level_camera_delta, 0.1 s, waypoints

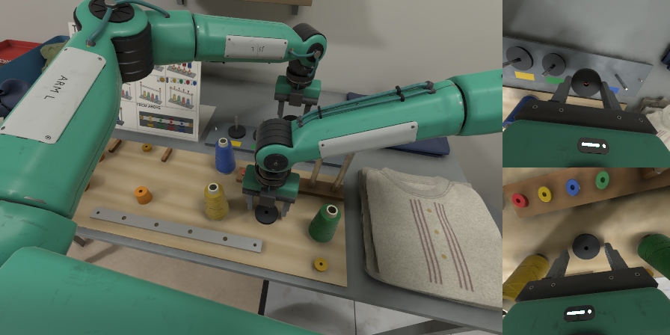R 44 496 290, -1 100 0, 97 1 -22, 70. L 123 437 545, -1 100 -1, 98 0 -21, 57. Base. Head 15 50. Camera 536, 1 77 64, 100 -1 0

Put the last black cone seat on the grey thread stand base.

R500516500500501499477 L500533500500499500491 B500499500 E499500
